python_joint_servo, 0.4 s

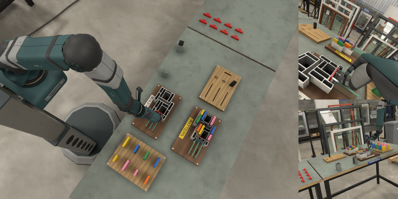R joints 73 56 116 -32 22, 238 -485 957, 24 -1 -97, 0 -100 1, 3, tips 16 34 124, 16 58 125, 7 45 63. Torso joints 862. Base. Camera -10 -587 1960, 29 16 -94, 53 -85 2
arm.servo_j([1.270, 0.985, 2.024, -0.560, 0.382])
arm.gripper.move(0.003)
arm.move_thumb(0.016, 0.034, 0.124)
arm.move_index(0.016, 0.058, 0.125)
arm.move_middle(0.007, 0.045, 0.063)
torso.move(0.862)
base.move(0.000, 0.000, 0.000)

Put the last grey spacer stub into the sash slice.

arm.servo_j([1.272, 0.995, 2.020, -0.565, 0.381])
arm.gripper.move(0.000)
arm.move_thumb(0.017, 0.047, 0.120)
arm.move_index(0.018, 0.044, 0.120)
